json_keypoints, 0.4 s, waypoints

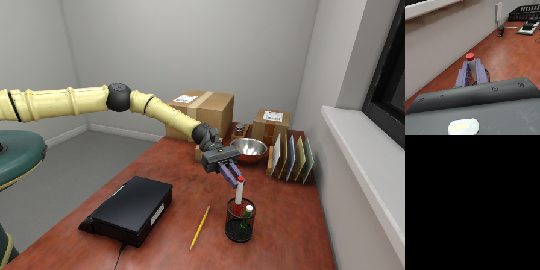R 692 -315 167, 2 -97 -25, -100 -2 -1, 15. Camera 393 -693 527, 40 81 -42, 90 -44 2
{"arm": {"points": [689.4, -198.8, 197.0, 710.0, -314.5, 166.9, 674.7, -315.3, 166.6]}}

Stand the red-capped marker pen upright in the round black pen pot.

{"arm": {"points": [689.8, -197.7, 151.1, 703.0, -313.5, 120.8, 683.0, -314.0, 120.6]}}
